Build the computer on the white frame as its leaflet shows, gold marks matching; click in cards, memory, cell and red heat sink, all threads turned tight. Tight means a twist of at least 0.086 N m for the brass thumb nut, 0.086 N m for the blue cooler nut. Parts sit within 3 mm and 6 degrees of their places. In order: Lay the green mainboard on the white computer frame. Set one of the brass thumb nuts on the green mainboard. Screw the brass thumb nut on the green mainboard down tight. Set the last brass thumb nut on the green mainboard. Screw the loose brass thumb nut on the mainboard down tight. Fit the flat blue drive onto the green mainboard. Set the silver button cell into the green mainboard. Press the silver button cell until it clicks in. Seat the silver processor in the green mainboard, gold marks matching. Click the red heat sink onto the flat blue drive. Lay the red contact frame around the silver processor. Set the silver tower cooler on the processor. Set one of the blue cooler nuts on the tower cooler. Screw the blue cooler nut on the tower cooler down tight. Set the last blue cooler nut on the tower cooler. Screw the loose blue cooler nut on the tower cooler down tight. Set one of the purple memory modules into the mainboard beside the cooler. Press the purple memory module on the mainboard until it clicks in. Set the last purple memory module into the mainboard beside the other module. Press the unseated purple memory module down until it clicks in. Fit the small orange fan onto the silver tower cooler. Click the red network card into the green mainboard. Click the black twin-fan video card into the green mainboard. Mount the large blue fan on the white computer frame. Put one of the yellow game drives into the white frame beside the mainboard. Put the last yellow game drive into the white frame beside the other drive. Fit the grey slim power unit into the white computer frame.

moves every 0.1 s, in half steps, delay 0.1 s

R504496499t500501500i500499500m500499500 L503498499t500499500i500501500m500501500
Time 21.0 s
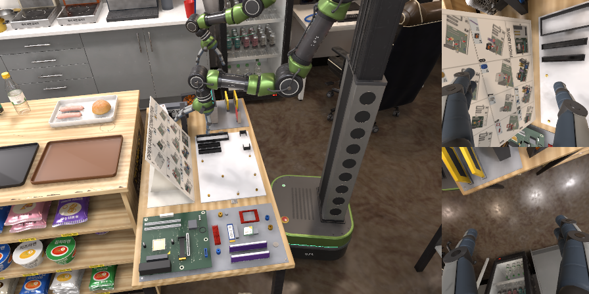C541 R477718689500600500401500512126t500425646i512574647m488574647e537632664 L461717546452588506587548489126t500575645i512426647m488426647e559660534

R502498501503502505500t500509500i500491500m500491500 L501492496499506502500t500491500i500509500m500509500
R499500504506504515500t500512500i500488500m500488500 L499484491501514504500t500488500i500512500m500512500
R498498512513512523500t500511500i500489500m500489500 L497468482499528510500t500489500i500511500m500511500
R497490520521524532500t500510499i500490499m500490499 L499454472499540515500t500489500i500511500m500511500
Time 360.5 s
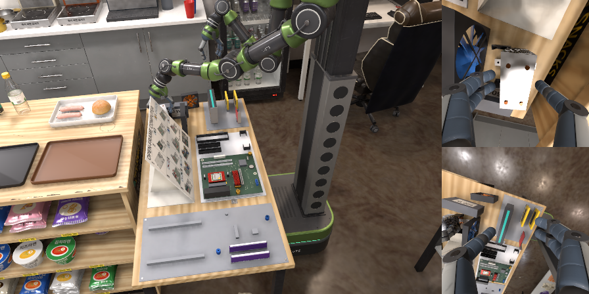C541 R481690656500600500586500550065t500458645i512540646m488540646e555694643 L418736600500600500406500466067t500542645i512459647m488459647e509659566

hold
Lt500496500i500504500m500504500
Lt500488500i500512500m500512500
Lt500488500i500512500m500512500
Lt500488500i500512500m500512500
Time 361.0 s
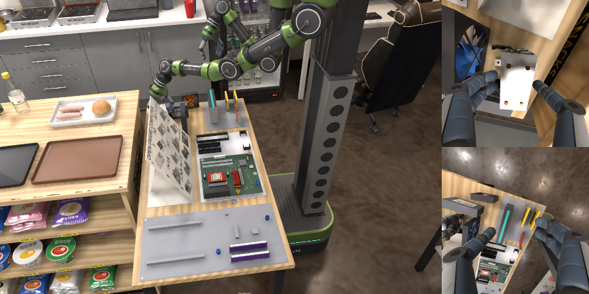C541 R481690656500600500586500550065t500458645i512540646m488540646e555694643 L418736600500600500406500466053t500535645i512465647m488465647e509659566

Lt500495499i500504499m500504499
Lt500485496i500512497m500512497
Lt500472489i500521493m500521493
Lt500466485i500527491m500527491
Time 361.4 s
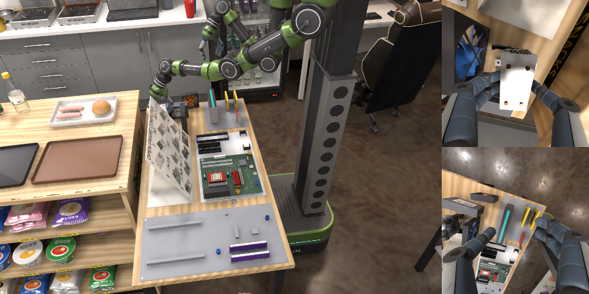C541 R481690656500600500586500550065t500458645i512540646m488540646e555694643 L418736600500600500406500466039t500528645i512472646m488472646e509659566

Lt500468486i500526491
Li500527491m500527491
hold
Lt500470487i500526491
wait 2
L504480498t500471488m500526492
L504462498
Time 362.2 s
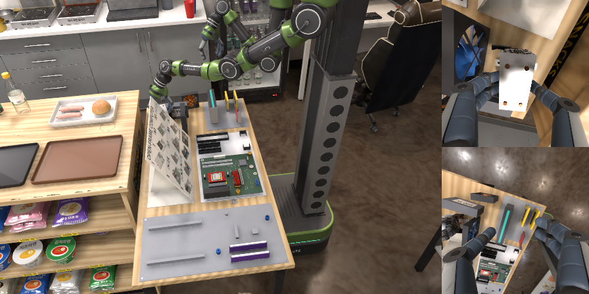C541 R481690656500600500586500550065t500458645i512540646m488540646e556694643 L418736600500600500406500466038t500527644i512472646m488472646e509659566

L501432498
L503408499
L507382497500504500500i500525492
L515370495500504500500t500472489m500525492
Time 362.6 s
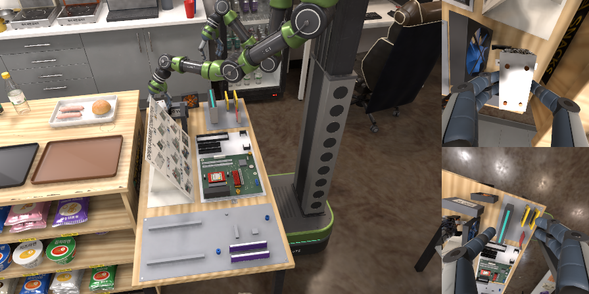C541 R481690656500600500586500550065t500458645i512540646m488540646e555694643 L418727600500600500406500466038t500527644i512472646m488472646e511661565

L524362491500506500500
L539364486500506500500
L559374480500508500500
L578386473500508500500
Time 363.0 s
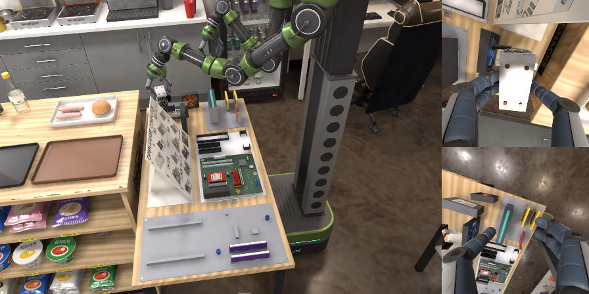C541 R481690656500600500586500550065t500458645i512540646m488540646e556694643 L421706599500600500405500469038t500527644i512472646m488472646e513665564

L594404461499508497500
L605420452499506497500
L613440442499506497500
L616456433498506499500
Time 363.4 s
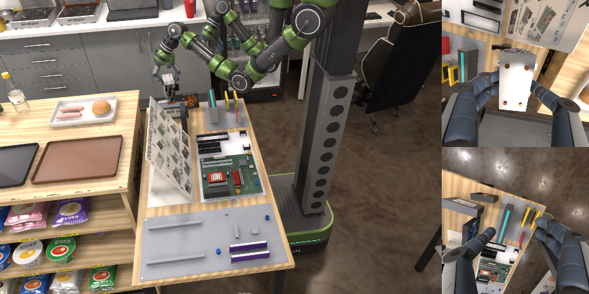C541 R481690656500600500586500550065t500458645i512540646m488540646e555694643 L435689594500600501404500473038t500527644i512472646m488472646e520672561

L615470423498508499500
L612482414499508497500
L607494406499508497500
L599504399499506497500t500473490i500524492m500524492
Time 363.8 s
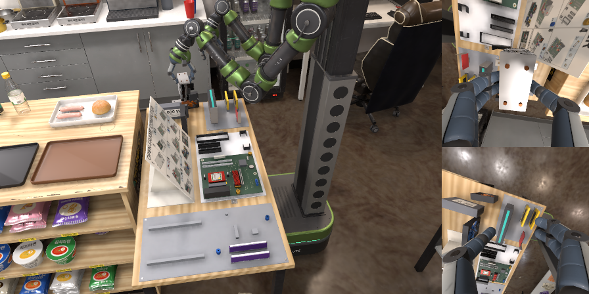C541 R481690656500600500586500550065t500458645i512540646m488540646e555694643 L454683583500600501403500477038t500527644i512472646m488472646e531681554

L593518395499506497500
L583530391498506499500
L573548392498506499500
L564564396498506499500
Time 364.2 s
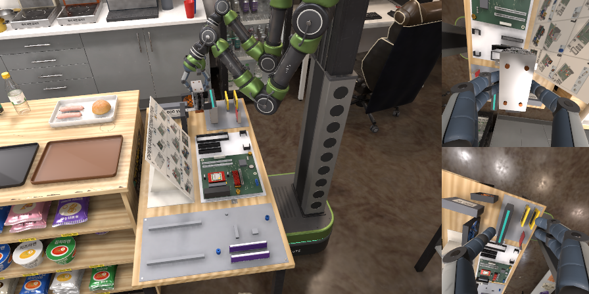C541 R481690656500600500586500550065t500458645i512540646m488540646e555694643 L469686566501600501402501481038t500527644i512472646m488472646e545689543

L552584408499506497500
L542598425500508500500
L529602445500506500500
L519596465500506500500
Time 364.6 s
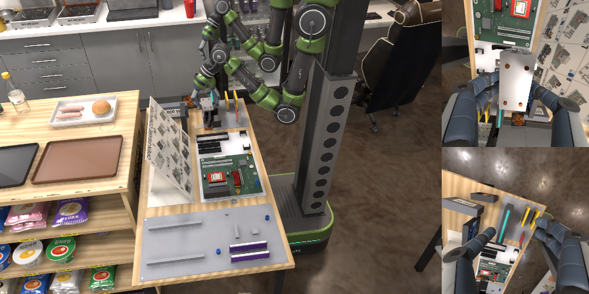C541 R481690656500600500586500550065t500458645i512540646m488540646e555694643 L479699550501600500401501485038t500527644i512472646m488472646e563693534

L510580480
L506560490
L503540495500502500500
L504522498
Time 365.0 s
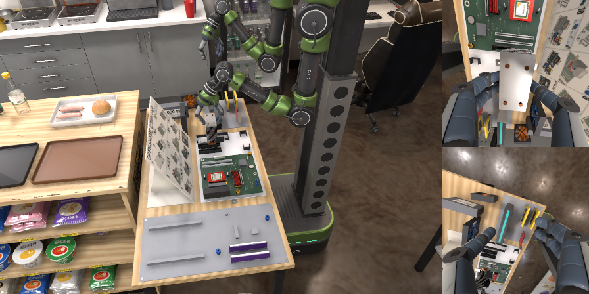C541 R481690656500600500586500550065t500458645i512540646m488540646e555694643 L481714545502600500401502487038t500527644i512472646m488472646e574694531

L503510499
hold
hold
hold
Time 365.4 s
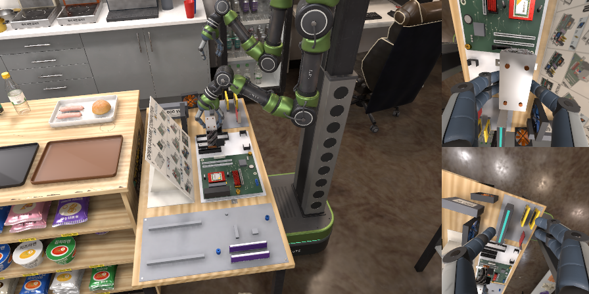C541 R481690656500600500586500550065t500458645i512540646m488540646e555694643 L481717545502600501401502488038t500527644i512472646m488472646e576694530

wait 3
L502496501
hold
hold
R503494499 L503492499
R503480499e500482500 L503478499e497482501
R503462499e500464500 L503460499e497464501
R503446499e497448501 L502444501e497450501
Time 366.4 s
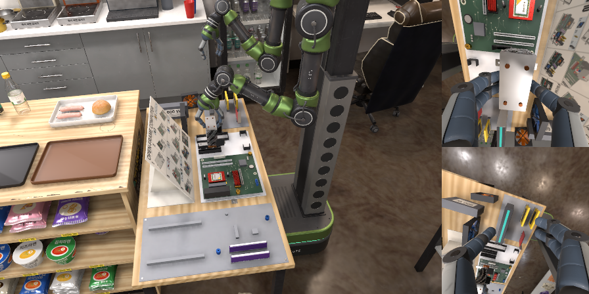C541 R481689656500600500586500550065t500458645i512540646m488540646e555693643 L481717545502600500401502488038t500527644i512472646m488472646e576693530

R503442499e496446502 L503438499e497446501
R503444499e499446502 L503442499e497446501
R502458501e504454498 L503456499e500454500
hold
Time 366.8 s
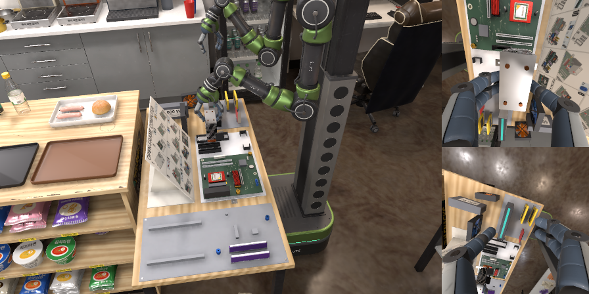C541 R481680656500600500586500550065t500458645i512540646m488540646e555685643 L481707545501600500401502488038t500527644i512472646m488472646e575685530

hold
R503498499
hold
hold
B500502500
